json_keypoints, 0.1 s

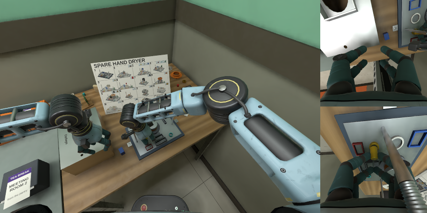R 412 60 873, 10 -23 -97, 90 44 -1, 11, tips 19 -12 130, 19 15 131, -19 6 128, -19 -6 128. L 321 241 982, 0 0 -100, 26 -96 0, 29, tips 19 23 131, 19 -22 131, -19 -23 131, -19 23 131. Base. Camera 130 2 1459, 63 0 -77, 1 -100 0
{"right": {"points": [399.5, 87.1, 989.6, 397.9, 53.1, 873.5, 425.4, 66.5, 873.3], "thumb": [18.8, -12.0, 130.5], "index": [18.6, 14.7, 130.6], "middle": [-18.6, 5.8, 128.2], "ring": [-18.6, -6.2, 128.2]}, "left": {"points": [321.5, 240.7, 1101.5, 327.4, 217.1, 981.5, 314.4, 264.1, 981.6], "thumb": [18.6, 22.5, 131.1], "index": [18.6, -22.5, 130.8], "middle": [-18.6, -23.0, 130.9], "ring": [-18.6, 23.1, 131.0]}, "base": [0.0, 0.0, 0.000]}

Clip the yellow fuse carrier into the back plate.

{"right": {"points": [398.7, 87.3, 985.9, 402.7, 55.5, 869.8, 420.7, 64.3, 869.8], "thumb": [18.8, -2.6, 126.8], "index": [18.6, 0.4, 124.3], "middle": [-18.6, -1.3, 124.4], "ring": [-18.6, 1.3, 124.5]}, "left": {"points": [321.3, 241.1, 1101.5, 327.2, 217.5, 981.5, 314.2, 264.4, 981.5], "index": [18.6, -22.4, 130.8], "middle": [-18.6, -23.2, 130.5], "ring": [-18.6, 23.1, 130.5]}, "base": [-0.1, 0.1, 0.000]}
